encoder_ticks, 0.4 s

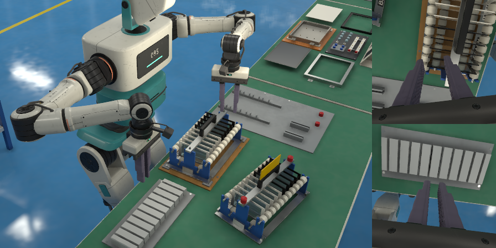R joints 125 81 -114 125 -80 95 -137, 340 -355 174, 0 0 -100, 0 -100 0, 15. L joints 95 34 -82 112 95 -96 5, 409 104 186, 7 -3 -100, -96 -29 -5, 37. Torso joints 351. Base. Camera 937 -1163 1116, -39 70 -60, 86 51 3
3466,2973,749,3468,1137,3133,488,15,3126,2437,1119,3326,3124,954,2110,37,351,0,0,2048

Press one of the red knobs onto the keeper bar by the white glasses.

3466,2972,749,3468,1137,3134,488,15,3106,2574,1116,3308,3067,983,2146,37,351,0,0,2048
